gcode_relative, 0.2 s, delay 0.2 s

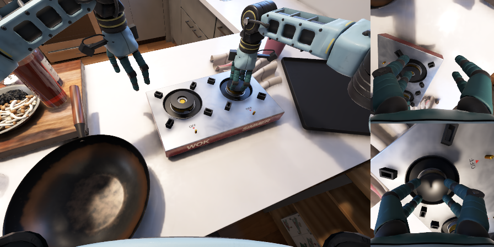R 609 -191 96, 0 0 -100, -99 13 0, 42, tips 20 -28 130, 19 30 130, -19 30 130, -19 -29 130. L 527 157 198, 1 -2 -100, 74 67 0, 86, tips 19 51 131, 19 -51 131, -19 -51 131, -19 51 131. Base. Head 0 55. Camera 127 0 523, 57 0 -82, 0 -100 0

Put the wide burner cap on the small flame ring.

T1 G91 G1 X0.3 Y-0.7 Z2.3 A0.0 B0.0 C0.0 S74.0
T1 M100 (thumb) -0.2 -6.1 0.1
T1 M100 (index) 0.0 8.8 0.1
T1 M100 (middle) 0.0 8.3 0.1
T1 M100 (ring) 0.0 -8.0 0.1
T2 G91 G1 X0.0 Y0.0 Z0.0 A0.0 B0.0 C0.0 S85.4
